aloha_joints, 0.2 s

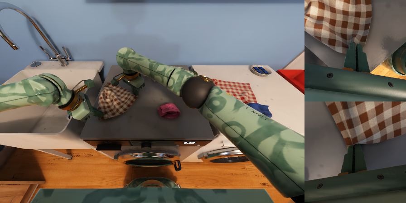R joints 86 -16 -75 44 101 -113 -47, 560 93 880, 4 -2 -100, 63 78 1, 2. L joints 95 73 -95 133 101 -75 28, 410 236 903, 19 -29 -94, -82 -58 1, 2. Torso joints 270. Base. Head 0 52. Camera 170 0 1298, 62 0 -79, 0 -100 0
[1.655, 1.270, -1.656, 2.322, 1.762, -1.306, 0.481, 0.02, 1.509, -0.272, -1.309, 0.764, 1.769, -1.967, -0.825, 0.02, 0.270, 0.000, 0.000, 0.000, 0.001, 0.902]

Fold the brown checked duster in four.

[1.703, 1.291, -1.622, 2.304, 1.911, -1.369, 0.359, 0.02, 1.537, -0.198, -1.304, 0.947, 1.898, -2.087, -0.542, 0.02, 0.270, 0.000, 0.000, 0.000, 0.004, 0.902]
